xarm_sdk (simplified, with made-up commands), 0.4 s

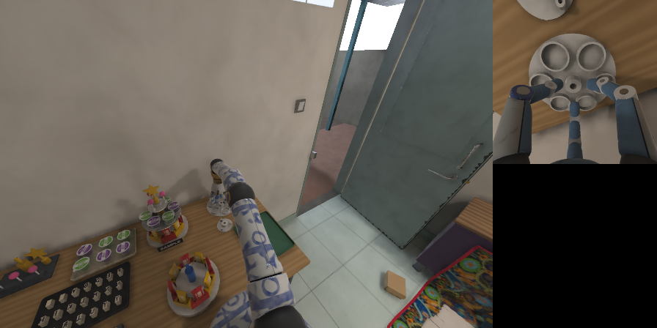R 706 -110 52, 5 1 -100, 86 51 5, 42, tips 0 -29 146, 25 15 146, -25 14 146. Base. Camera 17 107 770, 73 -42 -55, -50 -87 0
arm.set_servo_cartesian([706.2, -110.1, 52.1, 177.4, 0.8, 120.6])
arm.set_gripper_position(252)
arm.move_thumb(0.0, -29.0, 146.2)
arm.move_index(25.2, 14.8, 146.4)
arm.move_middle(-25.4, 14.2, 146.4)
base.move(0.0, 0.0, 0.0)

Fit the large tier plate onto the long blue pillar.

arm.set_servo_cartesian([710.7, -115.6, 20.7, 177.4, 0.7, 120.2])
arm.set_gripper_position(250)
arm.move_thumb(0.0, -29.1, 146.2)
arm.move_index(25.2, 14.9, 146.4)
arm.move_middle(-25.5, 14.2, 146.3)
base.move(0.0, -0.2, 0.0)
